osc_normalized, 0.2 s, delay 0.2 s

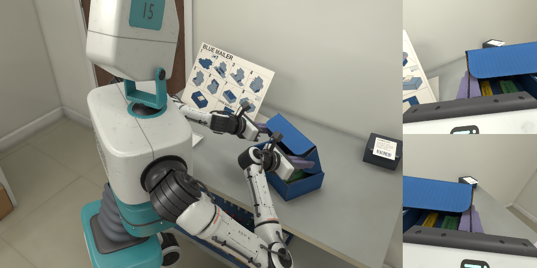R 578 -105 142, 92 -2 -40, -2 -100 -1, 2. L 579 106 142, 92 2 -40, 2 -100 1, 2. Base. Camera -132 -753 951, 34 72 -61, 91 -42 1

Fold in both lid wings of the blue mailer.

[-0.022, 0.003, -0.080, -0.002, -0.205, -0.009, 0.99, -0.032, -0.002, -0.085, 0.009, -0.216, 0.008, 1.00, 0.000, 0.000, 0.000]
